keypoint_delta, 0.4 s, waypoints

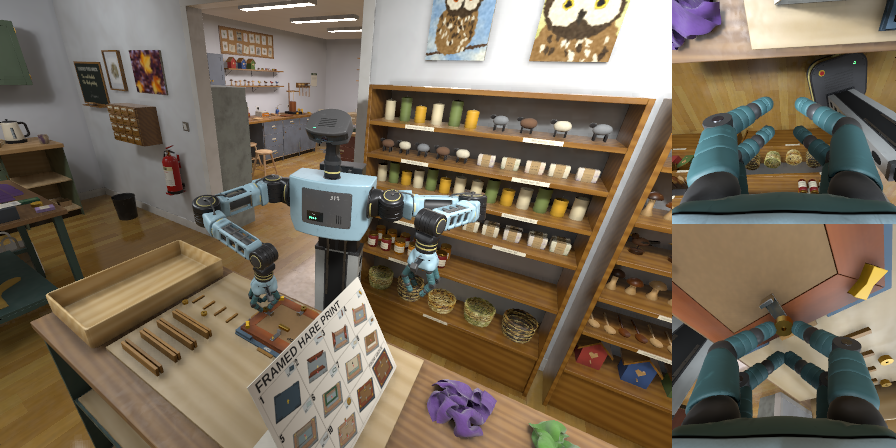R -224 723 873, -9 98 18, -89 0 -45, 14, tips 18 -15 130, 19 15 131, -19 6 127, -19 -6 127. L 276 575 793, 0 100 0, -82 0 58, 21, tips 18 19 131, 19 -19 131, -19 -19 131, -19 19 131. Base. Camera 787, 2 42 91, 100 -4 0

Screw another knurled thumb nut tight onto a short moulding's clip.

R492500501539501469566501524t500511496i500484494m500494497r500506497 L500500500504500497497500503t500500500i500500500m500500500r500500500 B500500500
